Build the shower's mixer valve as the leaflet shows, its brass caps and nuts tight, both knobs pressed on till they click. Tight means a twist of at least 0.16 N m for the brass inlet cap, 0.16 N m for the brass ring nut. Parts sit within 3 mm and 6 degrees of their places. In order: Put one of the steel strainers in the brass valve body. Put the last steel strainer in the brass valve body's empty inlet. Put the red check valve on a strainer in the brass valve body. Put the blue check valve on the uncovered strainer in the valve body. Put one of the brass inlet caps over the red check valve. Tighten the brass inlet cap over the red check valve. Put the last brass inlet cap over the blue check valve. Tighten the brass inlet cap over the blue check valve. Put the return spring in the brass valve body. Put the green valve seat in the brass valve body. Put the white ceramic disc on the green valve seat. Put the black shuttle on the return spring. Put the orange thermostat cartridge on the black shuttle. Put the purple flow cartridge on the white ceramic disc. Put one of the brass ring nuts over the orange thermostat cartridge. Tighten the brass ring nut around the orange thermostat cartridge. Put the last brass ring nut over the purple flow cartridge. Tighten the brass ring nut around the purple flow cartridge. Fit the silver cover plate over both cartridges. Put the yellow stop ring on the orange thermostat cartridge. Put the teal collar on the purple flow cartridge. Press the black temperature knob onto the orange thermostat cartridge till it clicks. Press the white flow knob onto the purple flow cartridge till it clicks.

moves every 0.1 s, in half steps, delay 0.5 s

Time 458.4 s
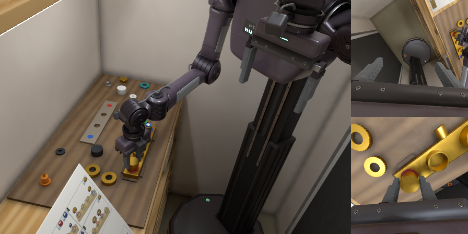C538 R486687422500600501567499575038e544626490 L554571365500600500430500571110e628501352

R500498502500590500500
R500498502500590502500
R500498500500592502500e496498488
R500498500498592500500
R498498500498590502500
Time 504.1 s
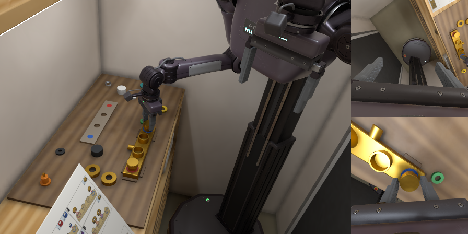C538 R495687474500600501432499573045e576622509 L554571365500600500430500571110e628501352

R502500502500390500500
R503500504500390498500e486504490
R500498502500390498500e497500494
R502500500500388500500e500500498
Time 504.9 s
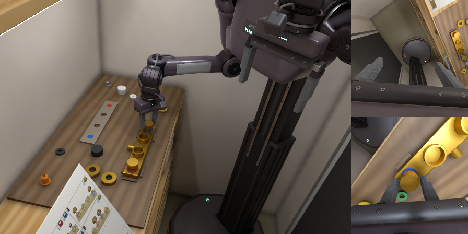C538 R495687475500600500428500430045e569625505 L554571365500600499430500571110e628501352

R500500502500390500500e498500498
R500498502500396500482e493500497
R502500502500436500500
R502500502500478500500
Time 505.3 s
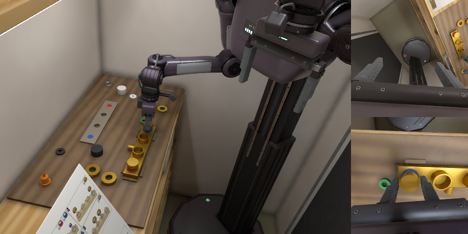C538 R495687475500600500517500401045e569625505 L554571365500600499430500571110e628501352

hold
hold
hold
hold
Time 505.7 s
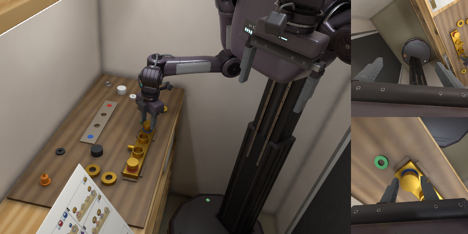C538 R495687475500600500576501435045e568625505 L554571365500600499430500571110e628501352

hold
R500500502500550500500
R500500502500598500500
R500500502500614500500
R500500502500614500500
R500500502500614500500
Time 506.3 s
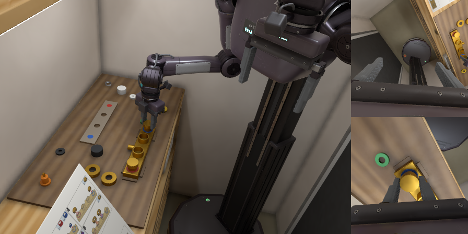C538 R495687475500600500577500436038e568625505 L554571365500600500430500571110e628501352

R500500502500614500500
R500500502500614500500
R501500504500614500500
R501500504500614500500
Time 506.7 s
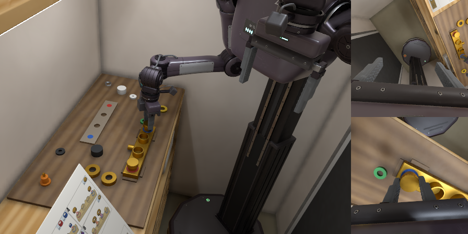C538 R495687475500600500529500404038e572624506 L554571365500600500430500571110e628501352

R501500504500614500500
R501500504500614500500
R501500504502614500500
R501500504502614500500
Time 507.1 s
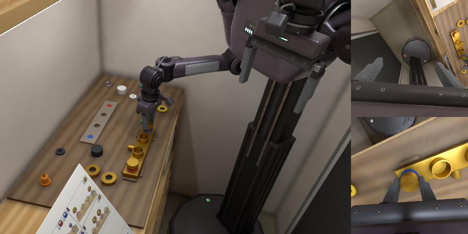C538 R495687474500600500436500423038e576622508 L554571365500600500430500571110e628501352

R501500504500612500500
R503500504500614500500
R503500504502614500500
R503500504500614500500
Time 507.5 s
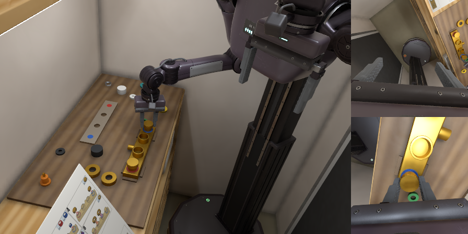C538 R495687474500600500401500489038e578622509 L554571365500600500430500571110e628501352

R503500504500614500500
R503500504502614500500
R503500504502614500500e473510498
R502500502500614500500
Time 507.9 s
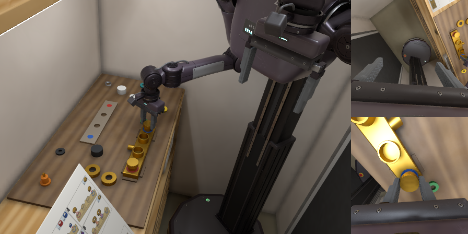C538 R495687474500600500428500569038e577622510 L554571365500600500430500571110e628501352

R502500502500614500500
R502500502500612500500
R502500502500612500500
R502500502500614500500e477506497
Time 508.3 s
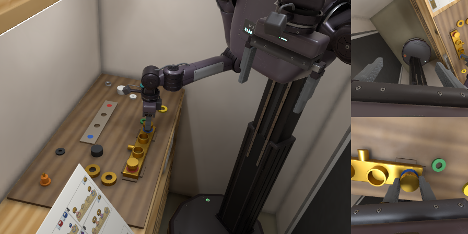C538 R495687475500600500518500598038e574623510 L554571365500600500430500571110e628501352

R502500502500614500500e488502502
R502500502500614500500e492500503
R502500502500614500500e492500503
R502500502500614500500e494500503
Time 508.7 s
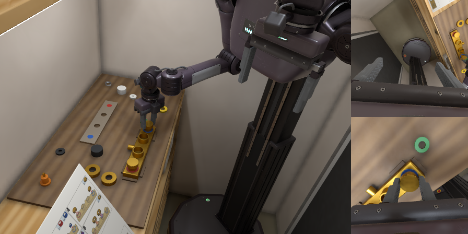C538 R495687475500600500587500550038e569624507 L554571365500600499430500571110e628501352

R500500502500614500500e494500503
R500500502500604500500e496500501
R500500502500592500500e496500499
R503500504500576500500
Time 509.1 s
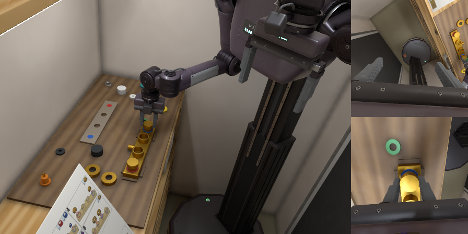C538 R495687475500600500597500476038e569625507 L554571365500600500430500571110e628501352

R503500504500564500500e496500501
R500500502500552500500
R500500502500540500500
R500500502500524500500
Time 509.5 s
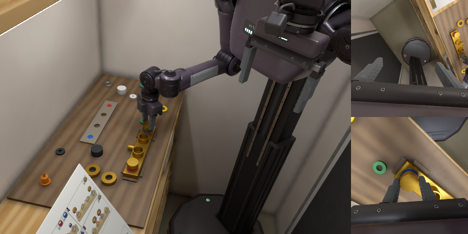C538 R495687474500600500549500413039e568625508 L554571365500600500430500571110e628501352

R500500502500510500500
hold
hold
hold
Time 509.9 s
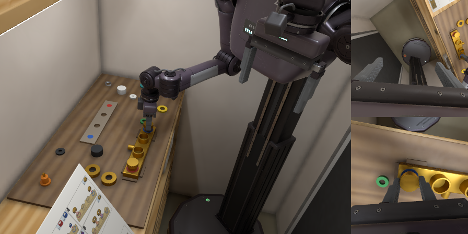C538 R495687475500600500501500400039e568625507 L554571365500600500430500571110e628501352

hold
hold
R502500502
hold
hold
R502500502500502500510
R502500502500502500508
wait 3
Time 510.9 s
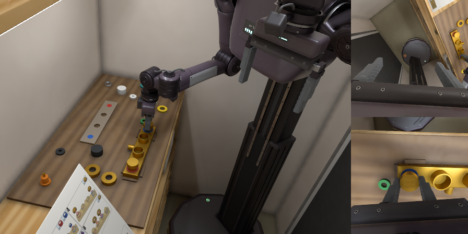C538 R495687475500600500495500400038e567625507 L554571365500600499430500571110e628501352

hold
R498488502
R498466502e472496559
R494460515500498500500
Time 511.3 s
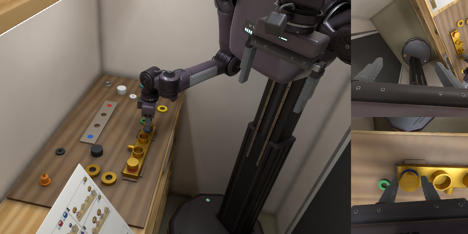C538 R495687475500600500494500400048e567625507 L554571365500600499430500571110e628501352

R483468535500492500500
R464482558498484500500
R447496583498476500500
R439504596500470500500
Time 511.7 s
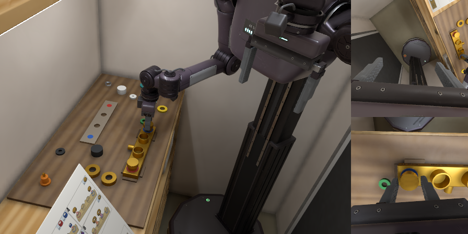C538 R495684474500600500494500400046e564625513 L554571364500600500430500571110e628501352

R438506598502466500500
R438508600500460500500
R438510600500458500500
R438510600500456502500
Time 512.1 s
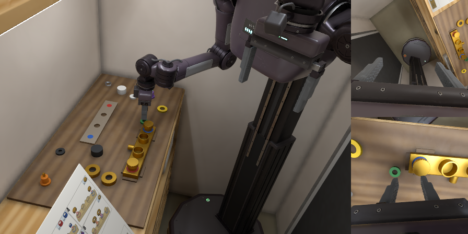C538 R487680487500600500505500400046e563625515 L554571365500600499430500571110e628501352

R436508600500456502500
R438508598500456502500
R438506598502456502500
R436506600502458502500
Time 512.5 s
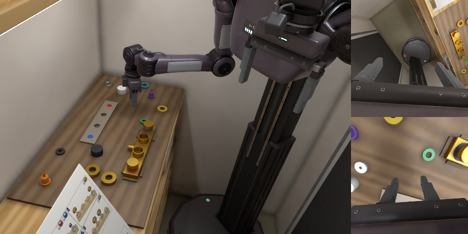C538 R475681506501600500530499405046e560626507 L554571365500600500430500571110e628501352

R436506600500460502500
R438510598500464502500
R439514596502470502500
R449520580502476502500
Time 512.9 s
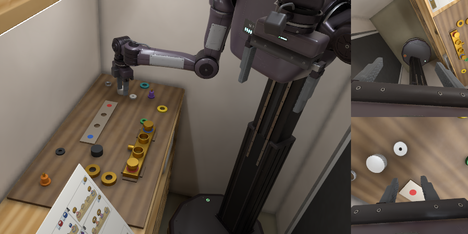C538 R461684527501600499560499420046e546627502 L554571365500600499430500571110e628501352

R468528555502484502500
R484526529502492502500
hold
R502498500
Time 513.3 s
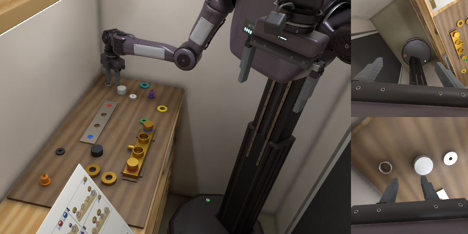C538 R447686549501600499581499441046e527623507 L554571365500600499430500571110e628501352

R504498499500500500500
hold
hold
R502504502
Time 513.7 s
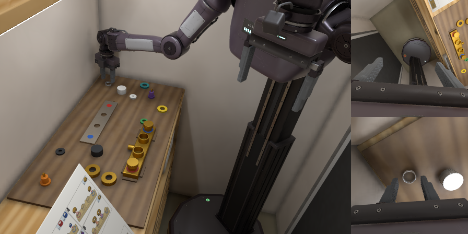C538 R440692559500600500586500450046e515617514 L553571365500600499430501571110e628501352

R504512501
R504516501
R502514500
R502510500
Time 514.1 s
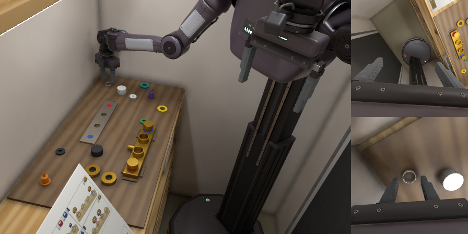C538 R440692559500600500586500450046e515617514 L554571365500600499430500571110e628501352

R502506500500500500480
hold
hold
hold
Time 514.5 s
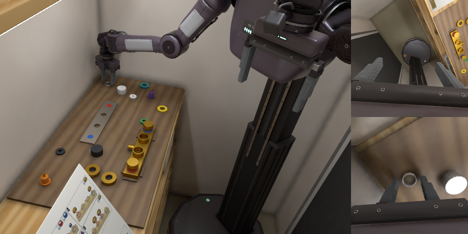C538 R440696559500600500586500450046e514616514 L554571365500600499430501571110e628501352

hold
hold
R504494497500500502494
R507474491500498502500
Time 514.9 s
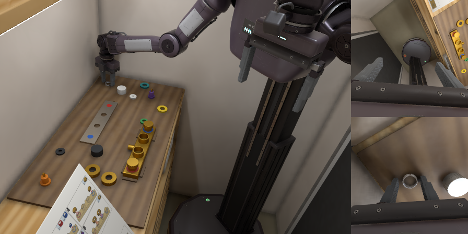C538 R440697560500600500586500450031e513615514 L553571365500600499430501571110e628501352

R513454478500494500500
R526452444500486500500
R539462407500478500500
R548476388500472498500
R550486384500468498500
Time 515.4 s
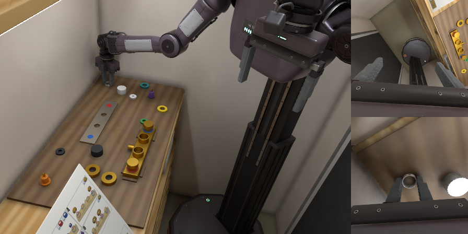C538 R440696559500600500587500450030e515617513 L553571365500600499430501571110e628501352

R550492384500464500500
R550494384498462500500
R550494384498460498500
R548494386500458498500
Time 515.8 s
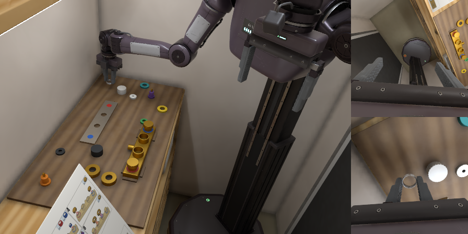C538 R446687545499600501592501461030e530624506 L554571365500600499430501571110e628501352

R548492386500458500500
R548492386498458500500
R548492386498458498500
R548494386498458498500
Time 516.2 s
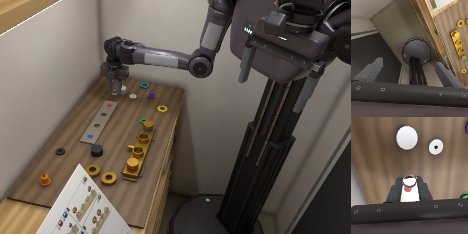C538 R457685519499600501599501488030e546627500 L554571365500600499430501571110e628501352

R548494388500460500500e520498511
R548492388500462500500e508498511
R546492388498466500500
R546492386498468500500
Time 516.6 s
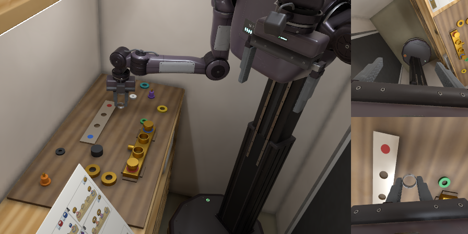C538 R467683493500600501598500520030e557627502 L554571365500600499430500571110e628501352

R546494388498470498500
R541496397500476498500
R531502421500484500500
R521508450498490500500
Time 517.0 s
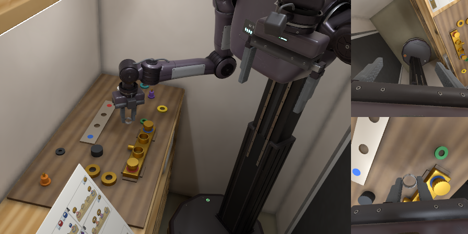C538 R476682471500600501589500546030e560627505 L554571365500600500430500571110e628501352

R511506478
R505502495
R501500504
hold
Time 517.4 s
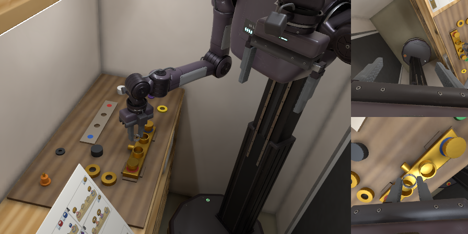C538 R486681446500600501577499564030e555627504 L554571365500600499430500571110e628501352

hold
hold
R498506502
R499512504
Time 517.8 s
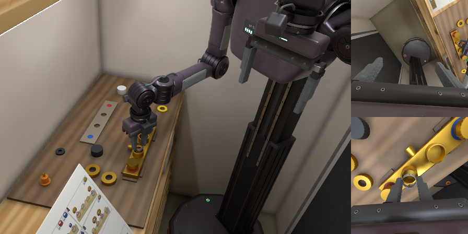C538 R489682438500600500574500568030e553627503 L554571365500600500430500571110e628501352

R499512504
R500512502
R500510502
R500506502
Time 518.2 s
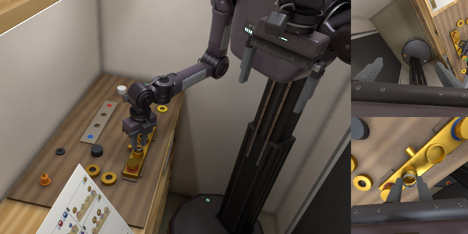C538 R489682439500600500574500567030e553627503 L554571365500600500430500571110e628501352

hold
R502500502
hold
hold
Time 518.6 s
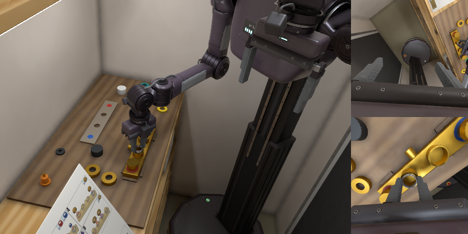C538 R488686439500600500574500567030e553627502 L554571365500600500430500571110e628501352

R500498502500500500510
hold
hold
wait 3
R501496506
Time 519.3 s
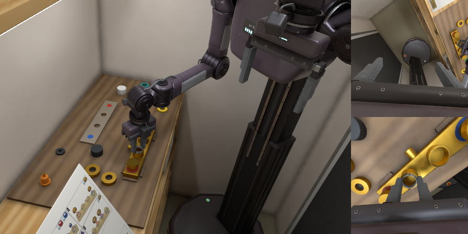C538 R489686439500600500574500567030e553627502 L554571365500600500430500571110e628501352

R499484518500504500500
R497472537500510500509
R494472568500520500500
R490482598500528500500
R490492613500534500500
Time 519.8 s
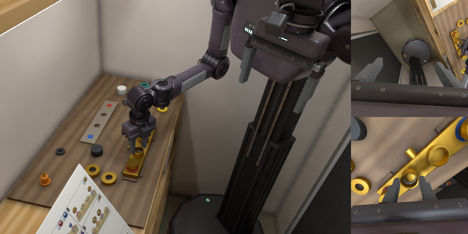C538 R488686439500600500574500567040e553627502 L554571365500600500430500571110e628501352

R490498613500538500500
R488500611500540500500
R488502609502540500500
R489512607502536500500
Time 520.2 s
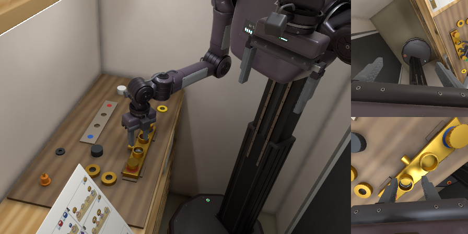C538 R488681447500600500579500561049e557627506 L554571364500600500430500571110e628501352

R488522599500530502500
R494532568500520502500
R497538535502512500500
R498526514
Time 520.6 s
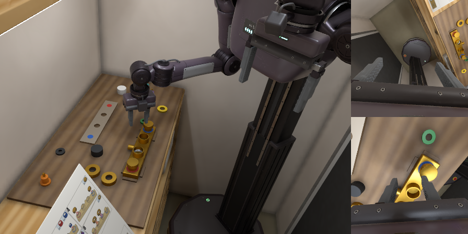C538 R485681475500600499594500533049e569624507 L554571365500600499430500571110e628501352

hold
hold
hold
B499500500
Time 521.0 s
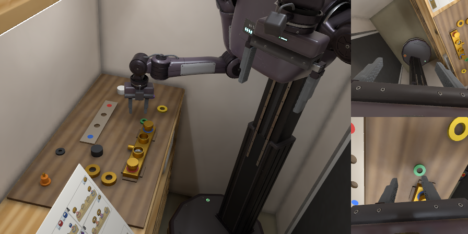C538 R483685492500600499599500515049e572624502 L554571365500600500430500571110e628501352

B494505500
B487512500
B484515500
R512494498 B489510500
